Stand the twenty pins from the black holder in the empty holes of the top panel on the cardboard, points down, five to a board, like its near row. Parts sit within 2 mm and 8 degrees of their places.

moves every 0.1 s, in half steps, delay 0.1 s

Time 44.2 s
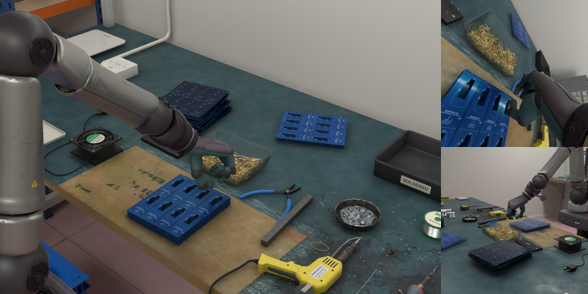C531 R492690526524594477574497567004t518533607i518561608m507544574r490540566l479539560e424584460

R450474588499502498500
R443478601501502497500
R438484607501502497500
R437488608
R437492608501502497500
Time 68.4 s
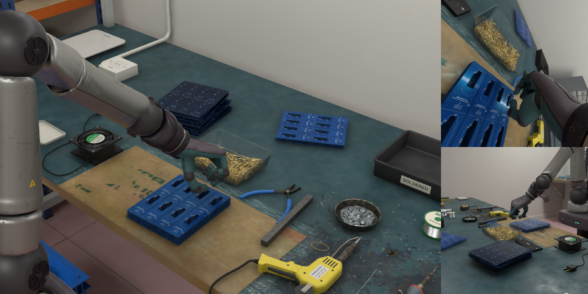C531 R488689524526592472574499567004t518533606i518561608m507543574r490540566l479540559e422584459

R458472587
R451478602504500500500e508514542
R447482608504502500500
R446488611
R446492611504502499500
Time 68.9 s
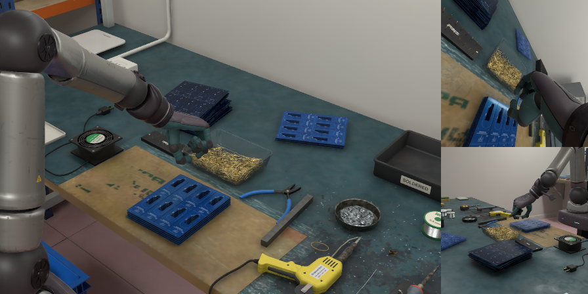C531 R479686545526593474575498566004t518533606i518561608m507543574r490540566l479540559e423587468

R448498610
R447500608504502499500
R447506608504502500500
R447508608506502500500
R449516607
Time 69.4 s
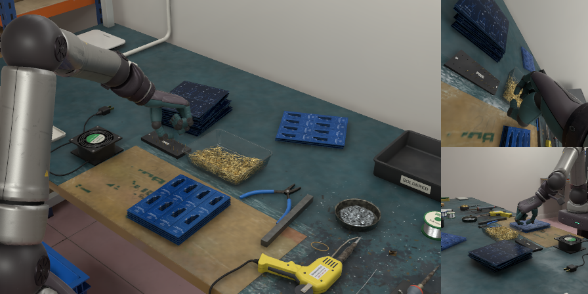C531 R467686569526593476576496565004t518533606i518561608m507543574r490540566l479540559e421596484

R448524606504500499500
R453532595504500499500
R463538576
R474538551504500499500
R485534527
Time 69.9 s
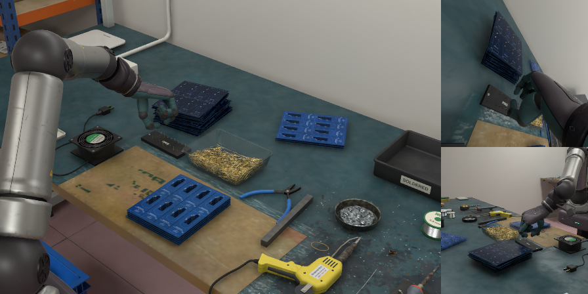C531 R458693589527594477576494565004t518533606i518561608m507543574r490540566l479540559e419608500

R494528511
R499522503
R500514500
hold
R501502497
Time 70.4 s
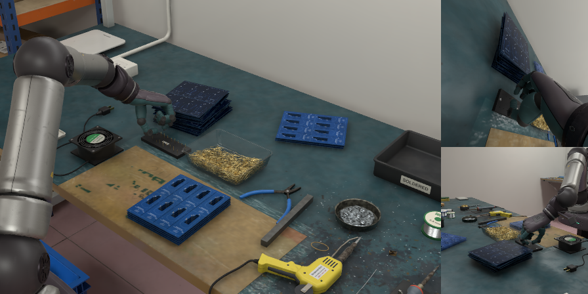C531 R457698591527594478576493565004t518533606i518561608m507543574r490540566l479540559e418611502

hold
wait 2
Rt500505500i500495500
hold
Ri500495500
Ri501495500
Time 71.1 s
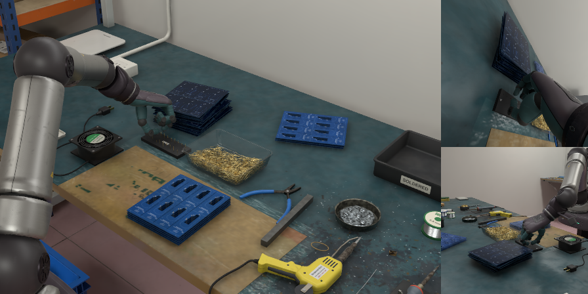C531 R457698591527594478576493565000t518537606i519557608m507543574r490540566l479540559e418611502

Ri501495500
Rt500501500
Rt500503500
Rt500504500
Rt500504500
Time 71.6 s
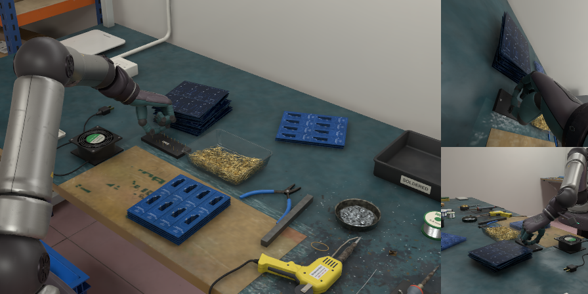C531 R457698591527594478576493565000t518539606i519552608m507543574r490540566l479540559e418611502

Rt500501499i500498499
Rt501505496i501493496m500500498r500501498l500500499
Rt502513491i503486490m500500497r500500497l500500498
Rt504521485i505480484m500500497r500500497l500500497
Rt504522484i505480483m500500497r500500497
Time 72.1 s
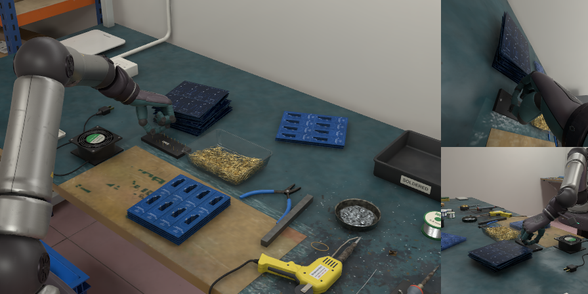C531 R457698591527594478576493565000t517540606i519551608m507543572r490540564l479540557e418611502

Rm500500497r500500497l501501498
Rm500500497r500500497l501501498
Rm500500497r500500497l501501498
Rm500500497l500500498
Rm500500497r500501497l500500498
hold
Rm500500497l500501498
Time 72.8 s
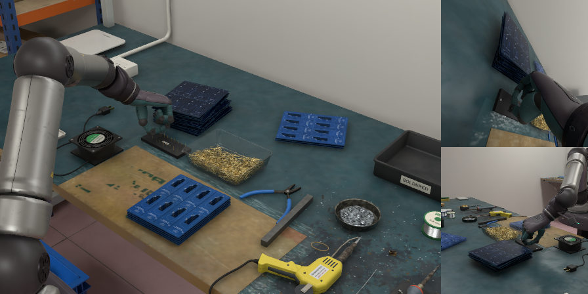C531 R457698591527594478576493565000t517540606i519551608m507544564r490541557l479541552e418611502

hold
Rm500501498r499501499
R499494498
R499490498
Rr500502499
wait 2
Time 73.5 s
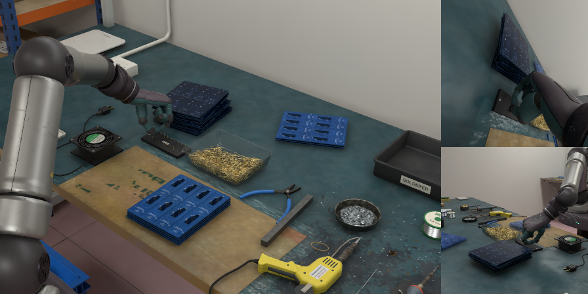C531 R457697591527594478576493565000t517540606i519551608m507545563r490543556l478542551e418611502

R501492497
R500484496
R503474492e509490490
R506466483
R518460463
